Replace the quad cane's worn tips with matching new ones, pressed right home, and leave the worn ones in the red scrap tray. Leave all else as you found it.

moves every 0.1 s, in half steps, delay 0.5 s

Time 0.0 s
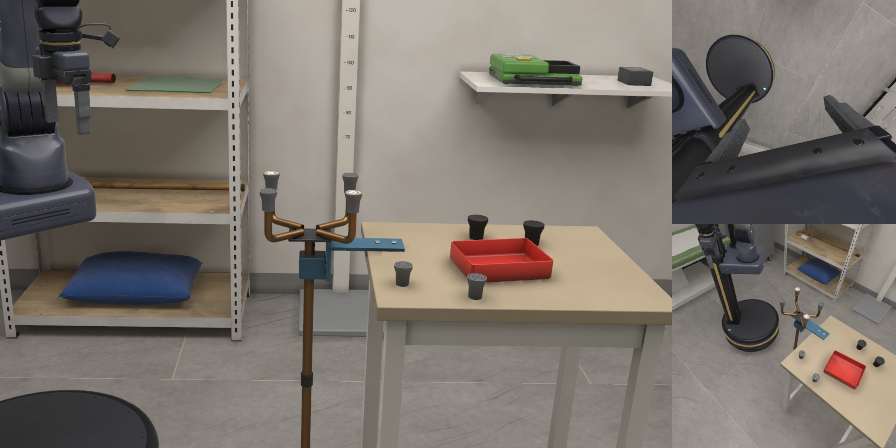C520 R390576577501600500569499428110e347498648

hold
B500498501
B499494502
R502500501 B497487505
B496480508
B495473510
B494467512
B493462514
B493456516
B492452518
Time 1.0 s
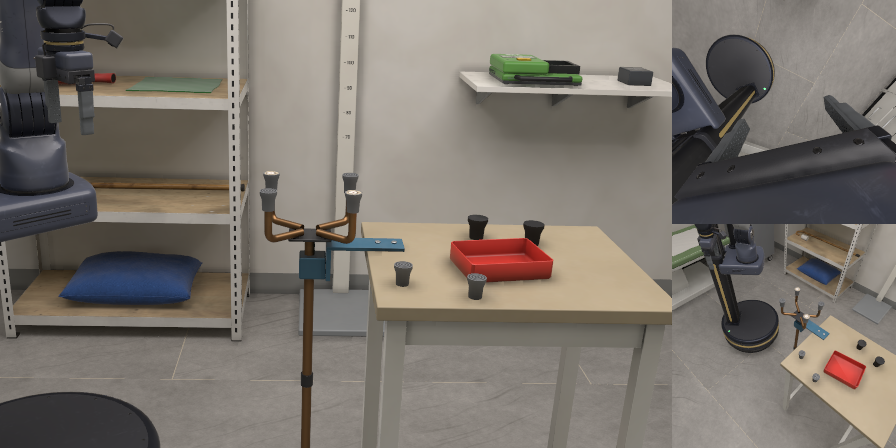C520 R393576574501600499570499429110e350498644

B491446521
B490442522
B489438523
B489435524
B489432525
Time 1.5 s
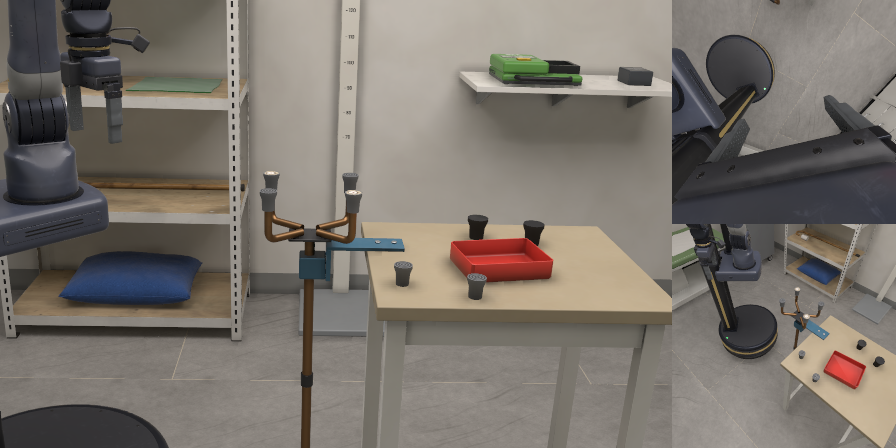C520 R410576560501600500574499433110e363498627

B489431526
B488430527
B488427527
B488428527
B488427527
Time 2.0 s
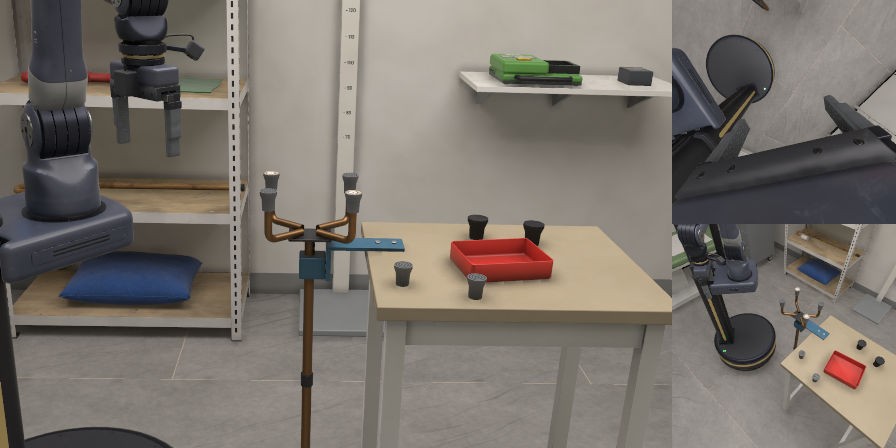C520 R435576541501600500579499439110e380498607

B488429527
B489432526
B489434525
B489437523
B490440522
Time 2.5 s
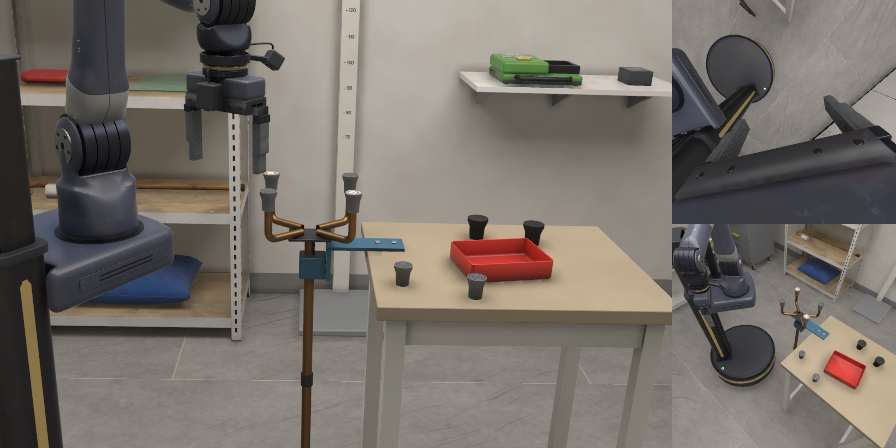C520 R473576519501600500586499448110e414498576

B491444521
B491448520
B492453518
B493459516
B494464513
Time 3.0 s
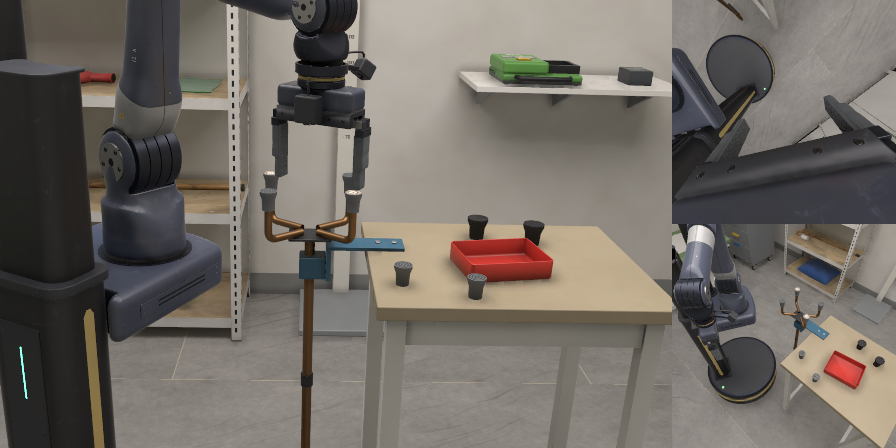C520 R506576504501600500590499456110e441498556

B494470511
B495476509
B497483507
B498490504
B499496501
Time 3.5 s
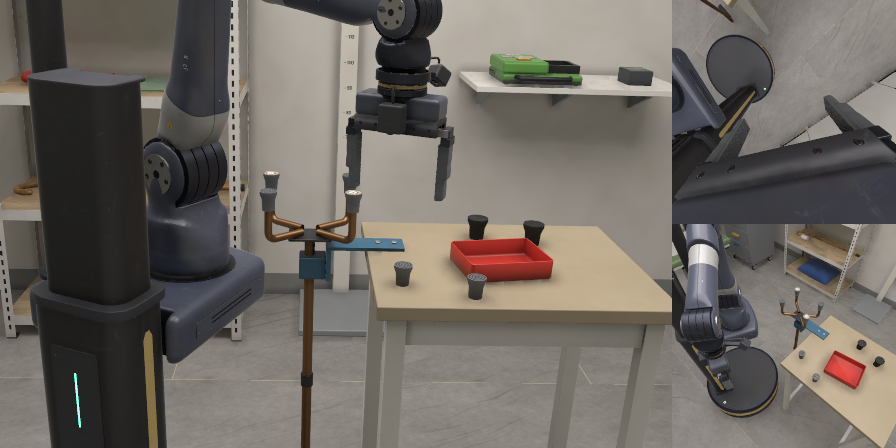C520 R530576496501600500593499462110e462498543

hold
hold
hold
hold
R498500513500500500460
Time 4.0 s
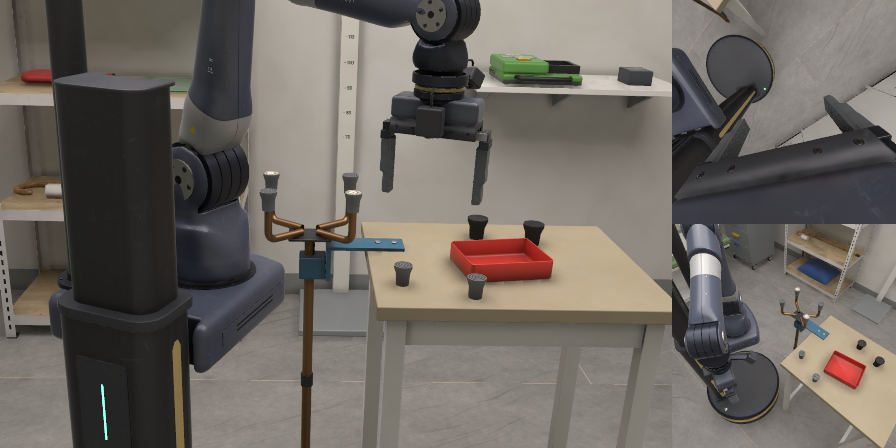C520 R538576493501600500593499464110e469498539

R496502527500500500460
R490506548500500500460
R486508569
R484510588
R483512599
R481514602500500500464
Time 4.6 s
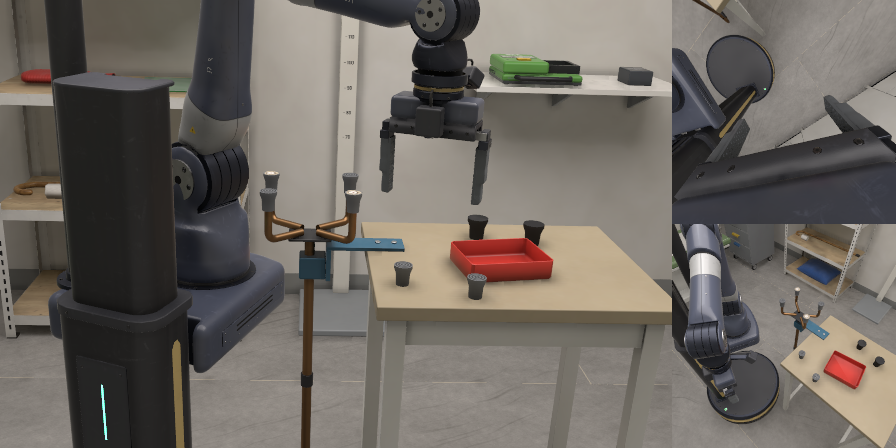C520 R537576494501600500593499464110e468497539

R483514603
R481512602
R481512602
R483514603
R483514603
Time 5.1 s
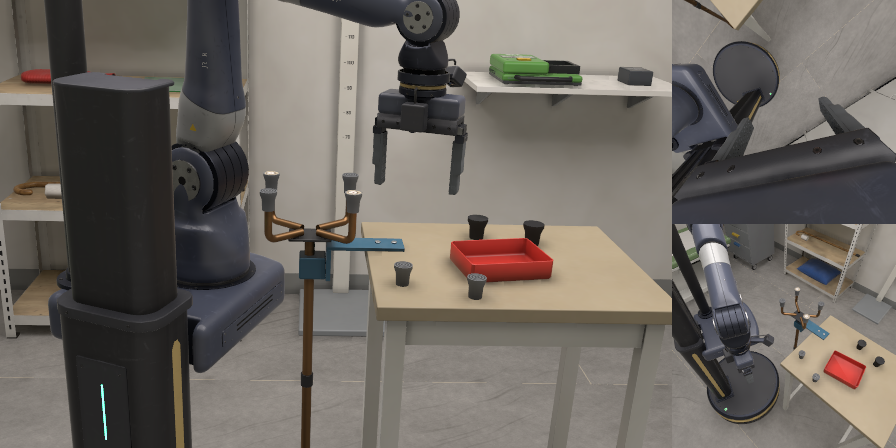C520 R533579516501600500593499464088e457496548

R483512603
R483512603
R483514603
R482514605
R485514604
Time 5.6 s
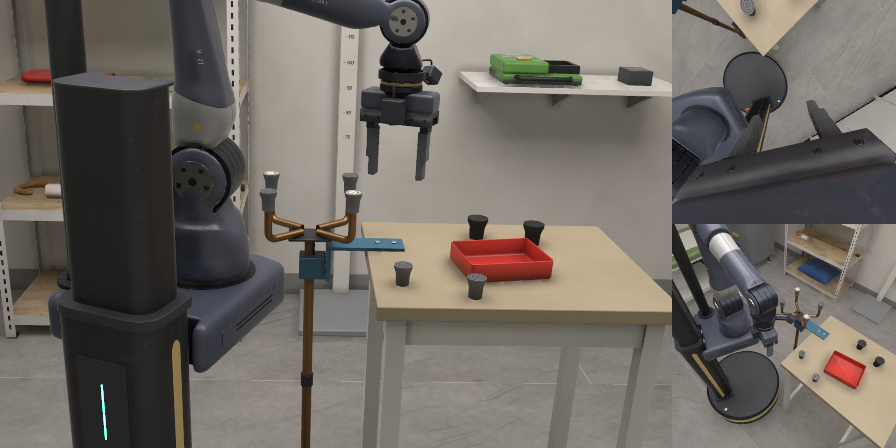C520 R528583544501600499593499464065e448495550

R485514604
R485514604
R485514604
R485518604
R484522601500500500500
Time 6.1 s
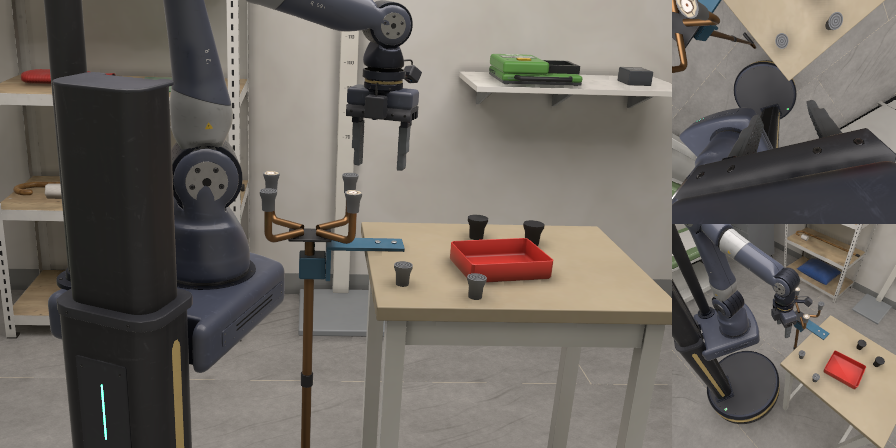C520 R524586570501600499593499464065e448495549

R484526597
R487532591502500501500
R490536575
R493538555
R496532531
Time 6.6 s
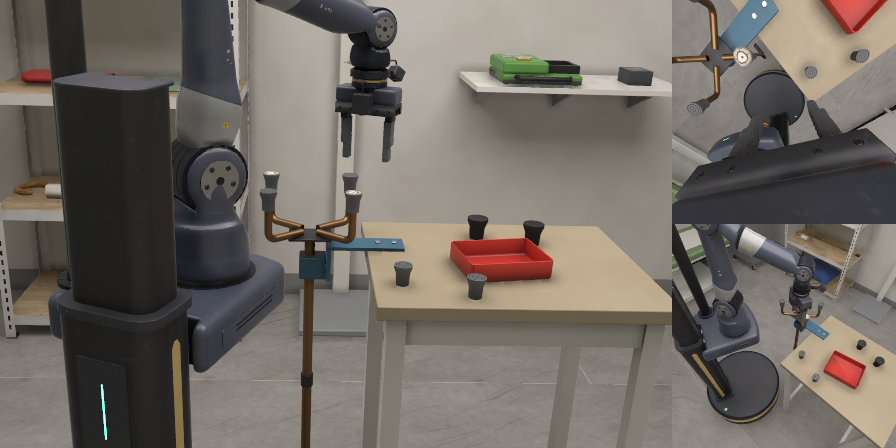C520 R519590598501600500593499464065e457496553

R498524513
R501512503
hold
hold
hold
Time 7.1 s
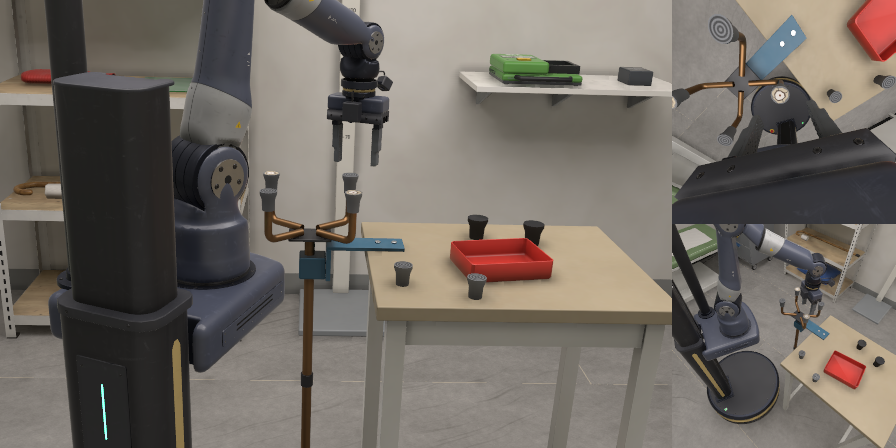C520 R515600620500600499593500464065e467498567

hold
R499508497500500500495
R499520497
R499538497
R499552497
R499558497
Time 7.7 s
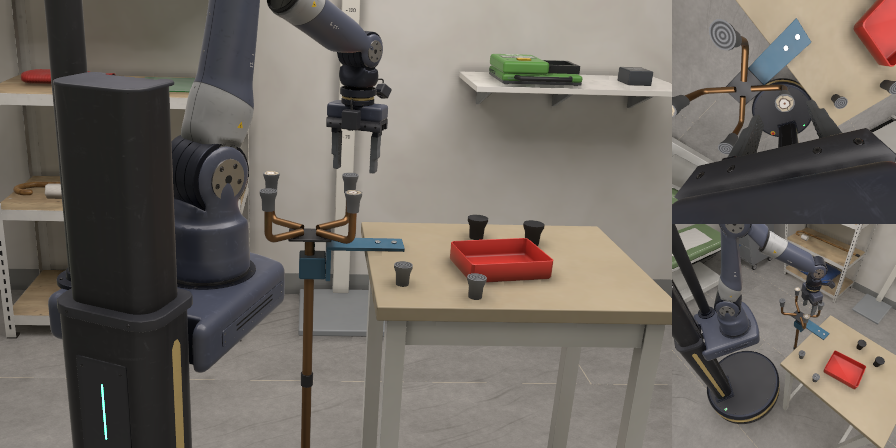C520 R515603621500600500593500464065e468499568

R499556497
R499546497
R498536499
R498524499
R501516498
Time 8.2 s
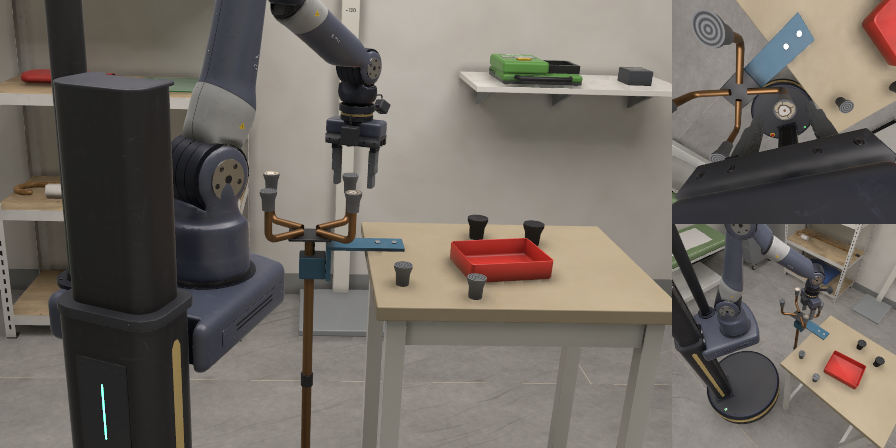C520 R515612621500600500593500464060e471500571

hold
hold
hold
R498500499
R498500499500500500488
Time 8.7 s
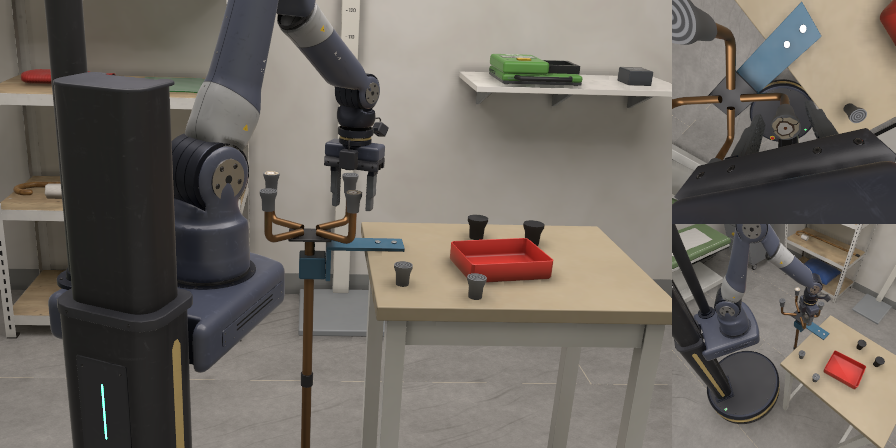C520 R515622621500600500593500464060e476503577

hold
R501498498500500500465
hold
hold
hold
R498498499
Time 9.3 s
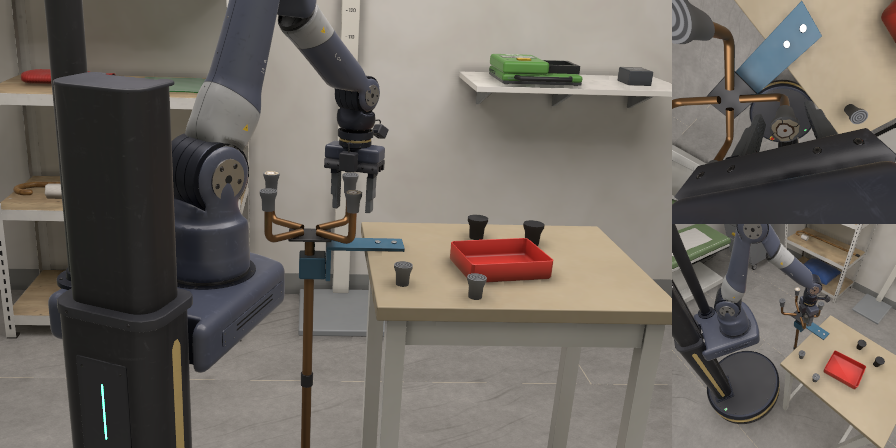C520 R515623621500600500593500464050e476503577

R498490499
R498480499
R498460499
R503452499
R512446497
R529448496
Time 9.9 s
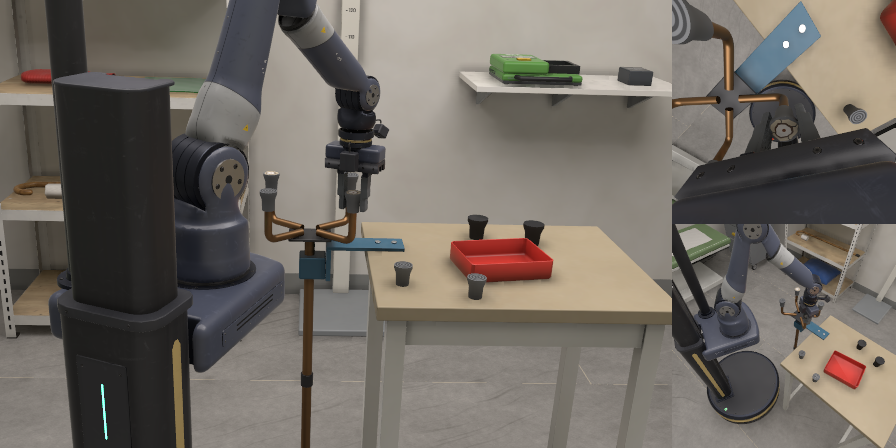C520 R515623620500600500593500464033e476503577

R556464494
R580488492
R594510490
R601522489
R604528488
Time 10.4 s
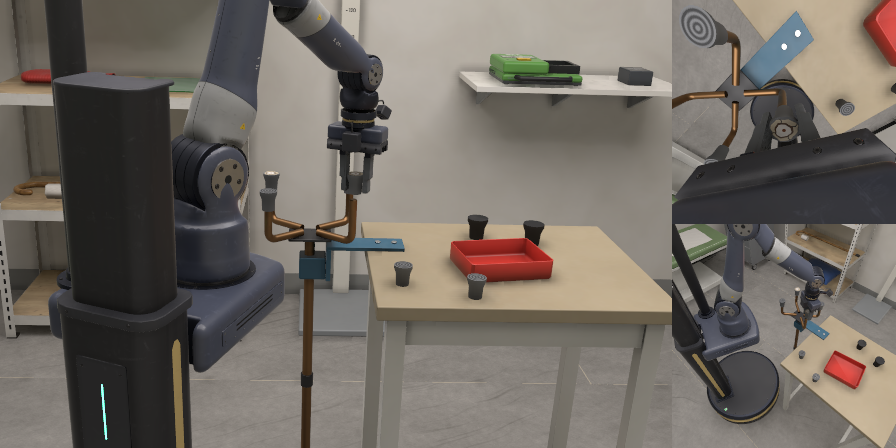C520 R518610620500600500593500464033e472500571

R604530488
R604530488
R604530488
R603530490
R601530489
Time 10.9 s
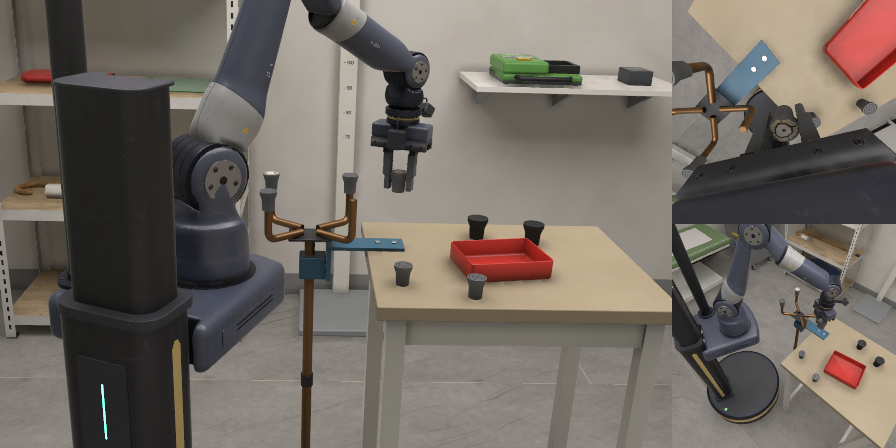C520 R543612618500600500593500464033e487506576

R601534489
R599538488
R589548490
R578558491
R551564496
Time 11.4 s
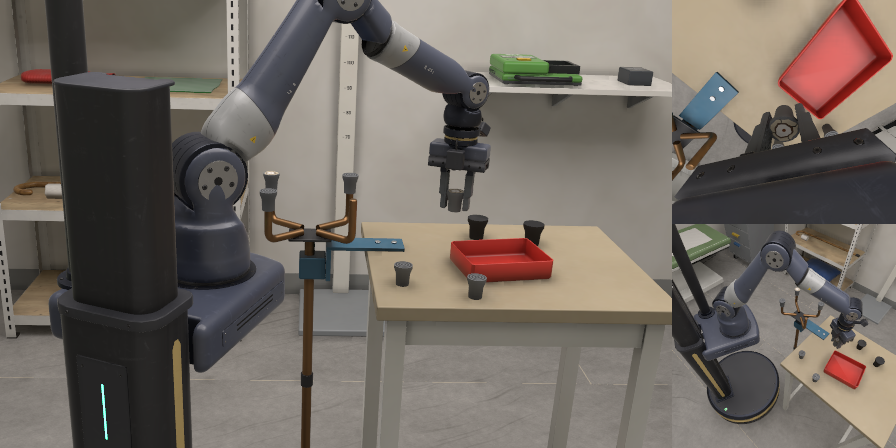C520 R571621615500600499593500464033e507520580

R524566496
R507558499
R500546500
R497532501
R496520498
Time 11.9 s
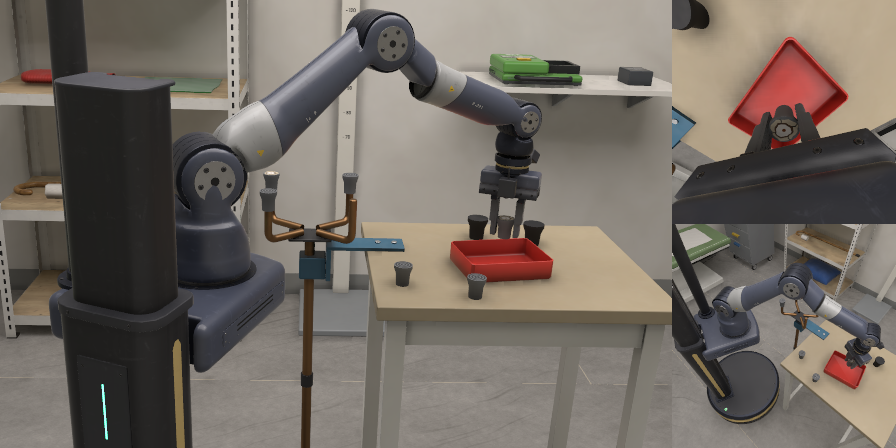C520 R592633612500600499593500464033e521536581

R498508499
R498502499502500501500
hold
hold
R498498499
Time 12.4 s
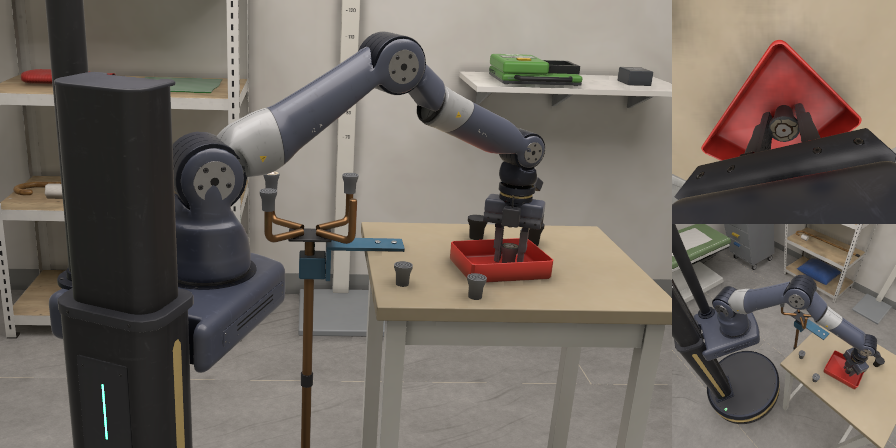C520 R594646612500600500593500464033e527545583

hold
hold
hold
R498498499500500500510
hold
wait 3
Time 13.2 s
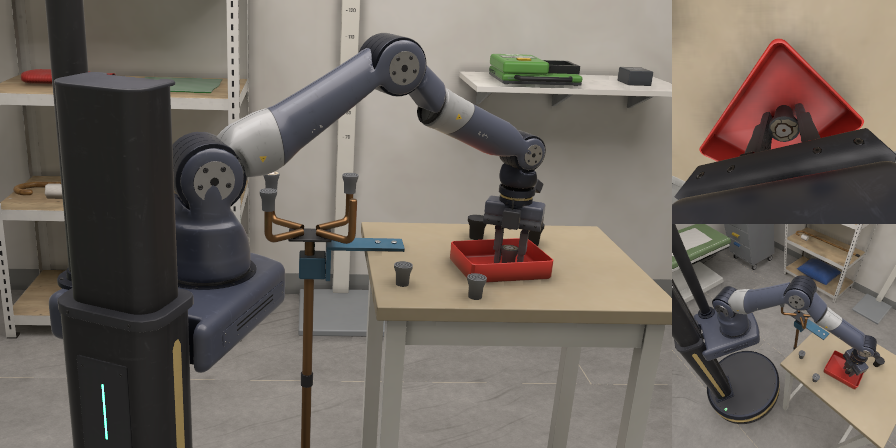C520 R594647612500600500593500464033e527546582

R498490499
R498478499500500500516
R498454499
R495432496
R485428477
R468440451
R453462428
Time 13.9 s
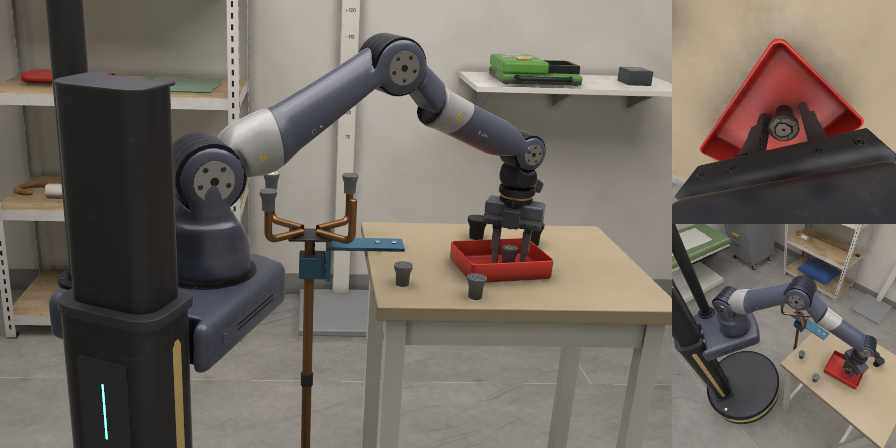C520 R594646612500600500593500464043e527545582

R443484412
R441500407
R440508408
R446510418
R455508433
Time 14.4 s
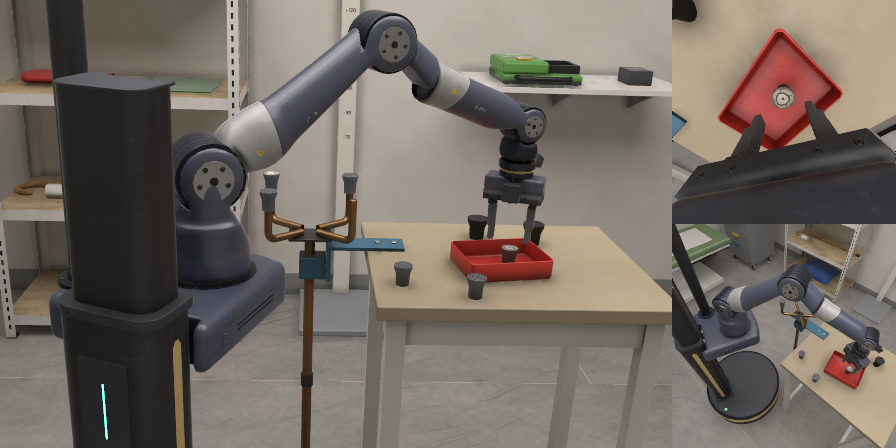C520 R590630605500600500593500464059e519530576

R469504454
R479502470
R490502484
hold
hold
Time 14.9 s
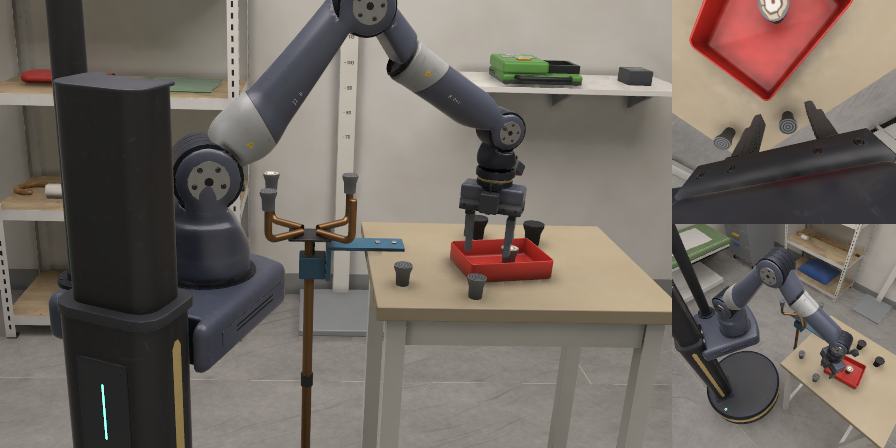C520 R575631582500600500593500464059e511518564

hold
R500508500
R501522498
R502540496
R500552496
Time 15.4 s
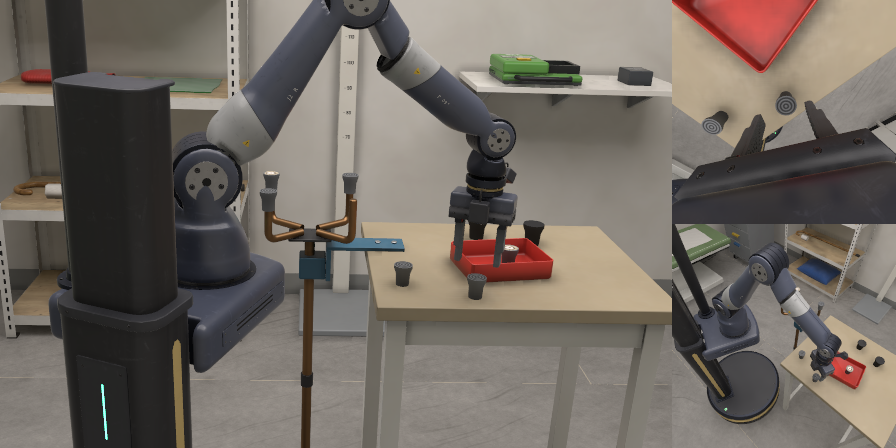C520 R572632576500600500593500464059e510517562

R499552497
R498544499
R497530501
R499518502
hold
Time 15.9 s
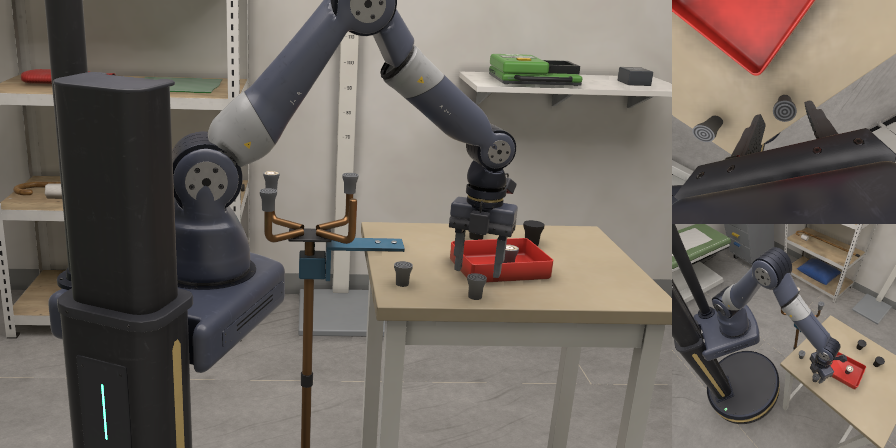C520 R572640575500600500593500464059e514521563

hold
R498498499
hold
hold
hold
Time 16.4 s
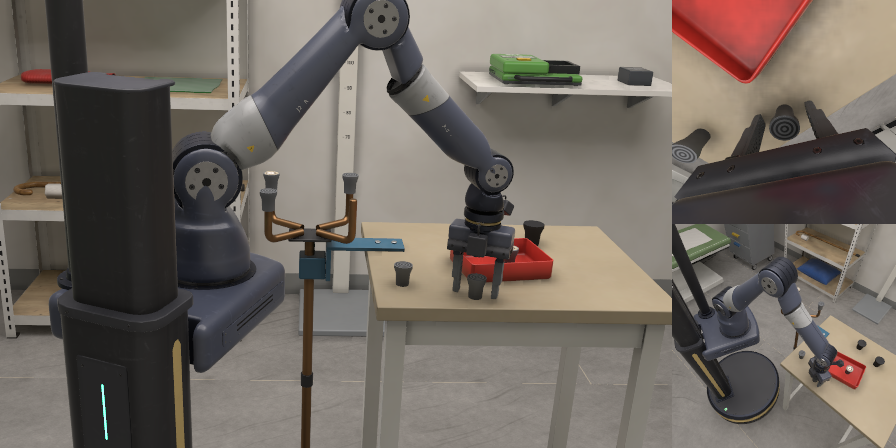C520 R572648576500600500593500464059e518525564

hold
R498498499
hold
hold
hold
R498498499500500500464
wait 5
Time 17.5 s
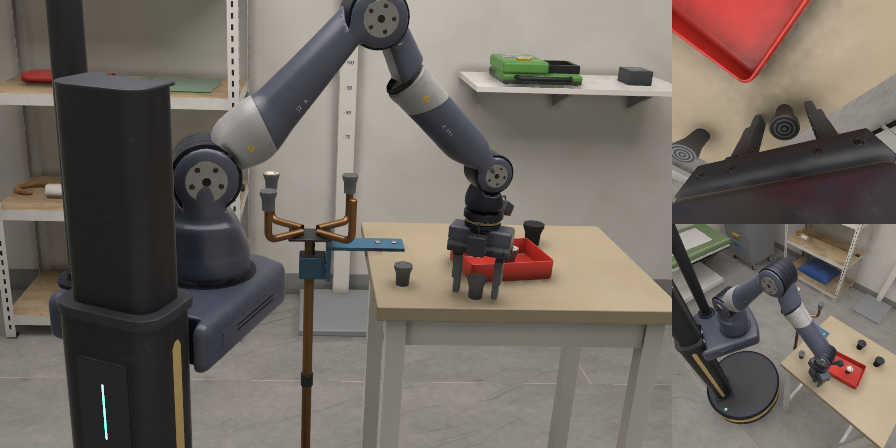C520 R572647575500600500593500464058e518525564

R500494500
R499482502
R497464501
R495444502
R486426511
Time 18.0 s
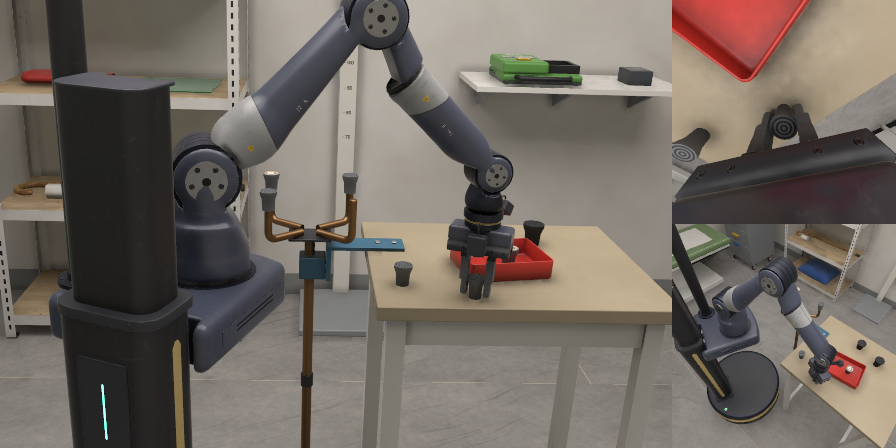C520 R572647575500600500593500464029e518525564

R468418524
R450422538
R436434549
R428448556
R425458559
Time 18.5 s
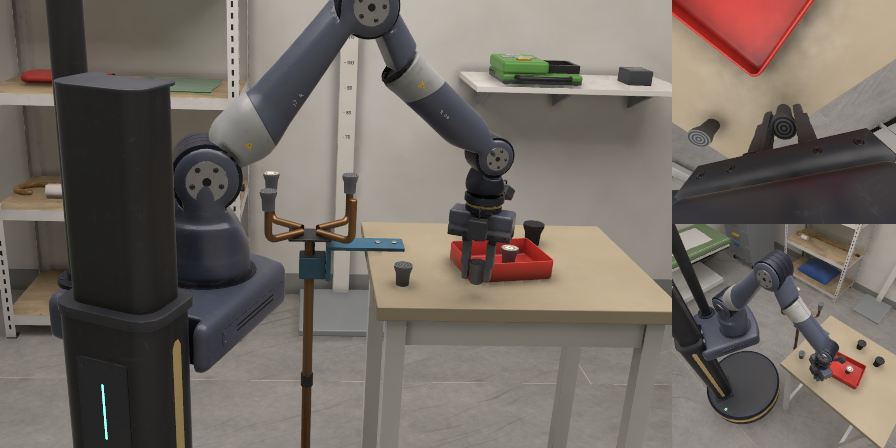C520 R571636576500600500593500464028e511518563

R421464562
R421468562
R421470562
R422470560500500500500
R421470562
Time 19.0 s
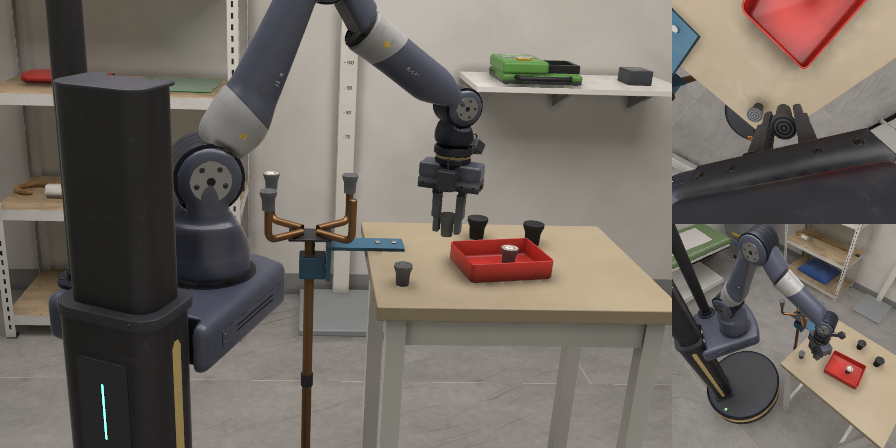C520 R554619590500600500593500464028e493507566

R421472562
R425480559
R431492555
R445508544
R464524529
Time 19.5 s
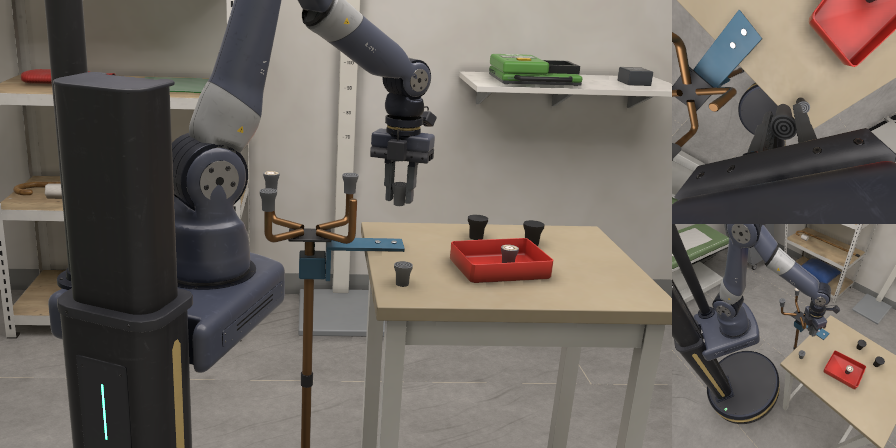C520 R532611607501600499593499464028e477501568

R481530515
R493524505
R497514501
R500506500
hold
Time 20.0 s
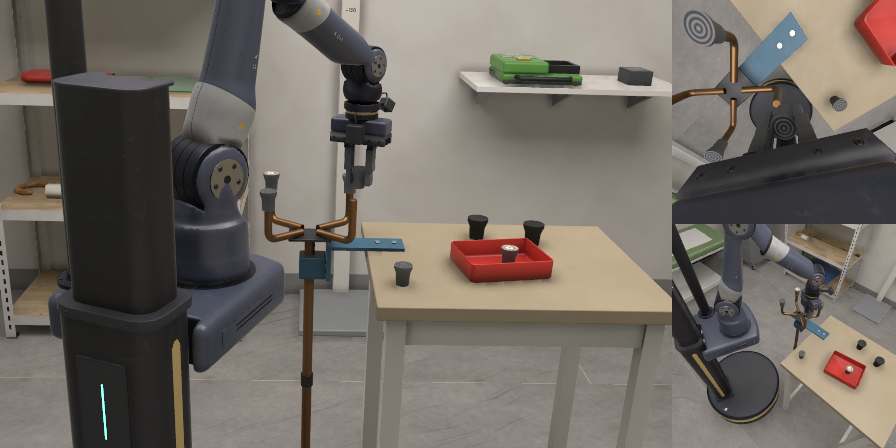C520 R516610619500600500593500464028e471499569

hold
hold
hold
hold
R501500498
